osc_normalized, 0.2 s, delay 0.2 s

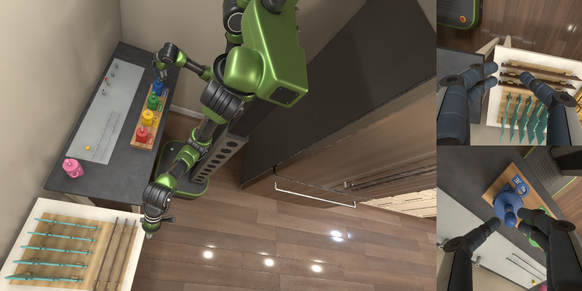R 359 -221 1016, -5 4 -100, -79 61 6, 24, tips 0 -21 146, 12 20 147, -12 19 146. L 188 575 1063, 0 -1 -100, -11 99 -1, 31, tips 0 24 146, 12 -24 147, -12 -24 147. Base. Camera 213 655 2012, -24 -46 -85, -94 -13 33

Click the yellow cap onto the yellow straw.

[0.093, -0.197, 0.206, -0.012, -0.019, 0.001, 0.65, 0.000, 0.000, 0.000, 0.000, 0.000, 0.000, 0.000, 0.000, 0.000, 0.272, -0.212, -0.077, -0.003, 0.000, -0.116, 1.00, 0.000, -0.052, -0.025, 0.000, 0.044, -0.014, 0.000, 0.044, -0.014, 0.000, 0.000, 0.000]
